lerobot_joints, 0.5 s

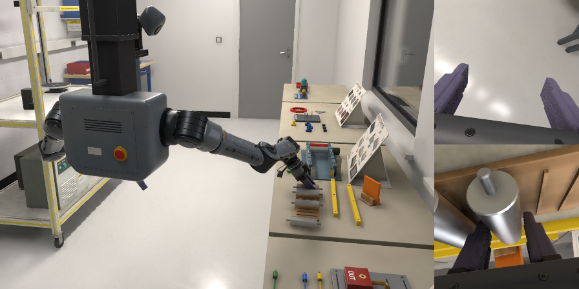R joints 51 38 -36 44 -43 -74 128, 617 -605 872, 6 -64 -77, 100 9 0, 43. L joints 37 44 -46 83 -65 -10 -127, 529 214 815, 19 -50 -85, -80 -58 16, 94. Torso joints 434. Base. Camera -1194 -735 1657, 90 29 -31, 31 -95 0
{"right_j1.pos": 50.7, "right_j2.pos": 38.2, "right_j3.pos": -35.9, "right_j4.pos": 44.3, "right_j5.pos": -42.9, "right_j6.pos": -74.2, "right_j7.pos": 127.7, "right_grip.pos": 46, "left_j1.pos": 37.0, "left_j2.pos": 43.9, "left_j3.pos": -45.6, "left_j4.pos": 83.0, "left_j5.pos": -64.7, "left_j6.pos": -10.2, "left_j7.pos": -126.5, "left_grip.pos": 100, "t1.pos": 433.8, "forward.pos": 0.0, "left.pos": 0.0, "turn_left.pos": 0.0}

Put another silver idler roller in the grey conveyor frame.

{"right_j1.pos": 50.6, "right_j2.pos": 38.3, "right_j3.pos": -35.4, "right_j4.pos": 44.9, "right_j5.pos": -43.5, "right_j6.pos": -74.7, "right_j7.pos": 127.8, "right_grip.pos": 27, "left_j1.pos": 37.0, "left_j2.pos": 43.9, "left_j3.pos": -45.6, "left_j4.pos": 83.1, "left_j5.pos": -64.7, "left_j6.pos": -10.2, "left_j7.pos": -126.5, "left_grip.pos": 100, "t1.pos": 433.8, "forward.pos": 0.1, "left.pos": -0.2, "turn_left.pos": 0.0}
